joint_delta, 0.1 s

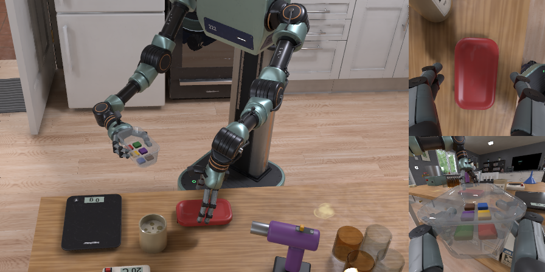R joints 38 -4 40 91 -72 -13, 654 25 842, 26 96 0, 96 -26 0, 70, tips 0 -46 145, 12 42 147, -12 40 146. L joints 59 16 39 22 -90 34, 708 351 842, 19 -20 -96, -71 -71 0, 123, tips 0 71 145, 12 -70 147, -12 -70 147. Torso joints 629. Camera 1652 1054 2005, -63 -47 -61, -62 78 4

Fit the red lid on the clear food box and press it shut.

R500500499500500499485t500526496i500479497m500480497 L499501483501516493496t500496500i500502500m500502500
